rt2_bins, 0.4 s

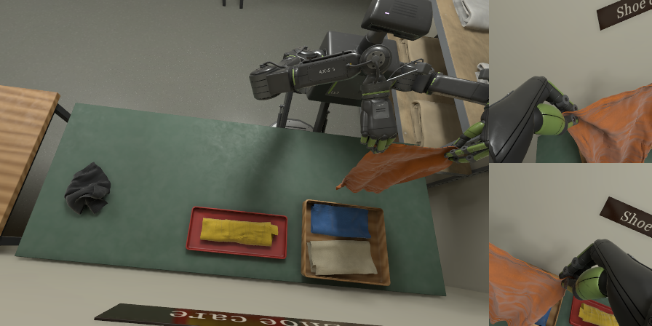R 474 -55 454, 31 33 -89, 94 -2 33, 0, tips 15 41 124, 25 49 125, 6 44 125, -10 43 56, -22 42 51. L 468 151 460, 32 -36 -88, -94 1 -35, 0, tips 14 -43 124, 24 -47 125, 6 -50 126, -10 -43 56, -22 -42 51. Base. Camera 761 -436 1005, -34 4 -94, -10 99 8

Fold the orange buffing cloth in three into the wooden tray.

0 128 128 128 128 128 128 255 128 128 128 128 128 128 128 128 128 128 128 128 128 128 128 128 128 128 128 128 128 255 128 128 128 128 128 128 128 128 128 128 128 128 128 128 128 129 135 128
